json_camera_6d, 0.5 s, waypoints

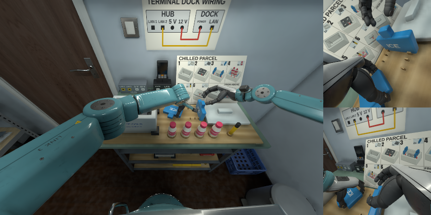R 235 -45 568, -75 45 48, 0 -73 68, 46, tips 15 17 124, 21 78 125, 4 77 125. L 107 22 650, -10 70 71, -39 63 -68, 67, tips 16 -6 125, 22 -87 126, 5 -88 125. Base. Head -3 47. Camera 524, 0 -68 -73
{"right": {"position": [0.235, -0.045, 0.568], "rotation": [-0.658, -0.513, -0.551, -0.004, -0.729, 0.684], "gripper": 0.046, "thumb": [0.015, 0.017, 0.124], "index": [0.021, 0.078, 0.125], "middle": [0.004, 0.077, 0.125]}, "left": {"position": [0.107, 0.022, 0.650], "rotation": [0.916, 0.346, -0.206, -0.388, 0.626, -0.676], "gripper": 0.067, "thumb": [0.016, -0.006, 0.125], "index": [0.022, -0.087, 0.126], "middle": [0.005, -0.088, 0.125]}, "base": [0.000, 0.000, 0.000], "head": [-0.052, 0.820]}

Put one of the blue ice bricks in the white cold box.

{"right": {"position": [0.235, -0.045, 0.568], "rotation": [-0.659, -0.502, -0.560, -0.015, -0.735, 0.677], "gripper": 0.046, "thumb": [0.015, 0.016, 0.124], "index": [0.021, 0.078, 0.125], "middle": [0.004, 0.077, 0.125]}, "left": {"position": [0.107, 0.017, 0.653], "rotation": [0.918, 0.342, -0.200, -0.383, 0.631, -0.675], "gripper": 0.066, "thumb": [0.015, -0.005, 0.125], "index": [0.022, -0.088, 0.126], "middle": [0.004, -0.088, 0.125]}, "base": [0.000, 0.000, 0.000], "head": [-0.053, 0.820]}
